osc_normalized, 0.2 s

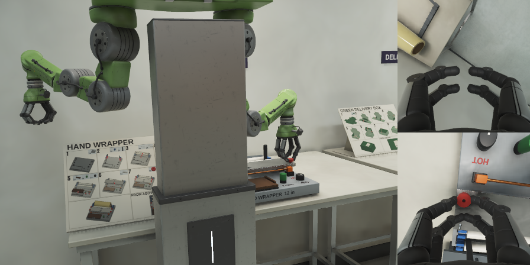R 244 -512 113, -1 -1 -100, -15 99 -1, 20, tips 18 -17 146, 18 19 146, -18 5 142, -18 -5 142. L 497 492 311, 0 0 -100, -57 82 0, 14, tips 18 15 131, 18 -15 131, -18 -15 130, -18 15 131. Base. Camera -980 281 462, 94 -30 -15, -31 -95 -4

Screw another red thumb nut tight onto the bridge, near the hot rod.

[-0.004, -0.039, 0.004, 0.002, -0.008, -0.605, 0.93, 0.000, 0.000, 0.000, 0.000, 0.000, 0.000, 0.000, 0.000, 0.000, 0.000, 0.000, 0.000, 0.000, 0.000, 0.000, 0.000, 0.000, 0.000, 0.78, 0.000, 0.000, 0.000, 0.000, 0.000, 0.000, 0.000, 0.000, 0.000, 0.000, 0.000, 0.000, 0.000, 0.000, 0.000]
